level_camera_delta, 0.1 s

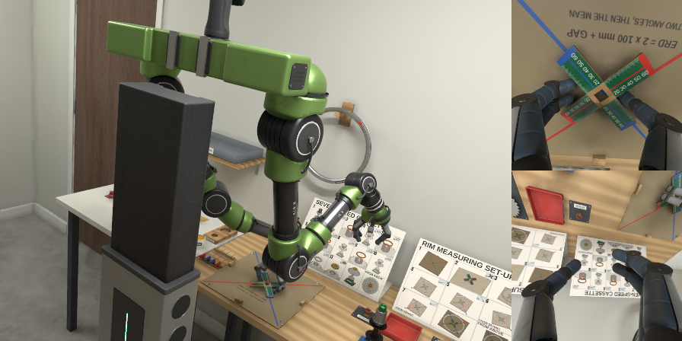R 483 592 1254, 12 93 36, -95 0 31, 45, tips 0 -32 145, 12 30 147, -12 30 147. L 191 901 1366, 1 100 1, -81 0 58, 63, tips 0 40 142, 12 -37 143, -12 -41 143. Base. Camera 914, 5 31 95, 99 -16 0

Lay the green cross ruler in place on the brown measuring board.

R501500501500500500499t500500500i500501500m500501500 L499505501500500500503t500499500i500496501m500502500 B500500500
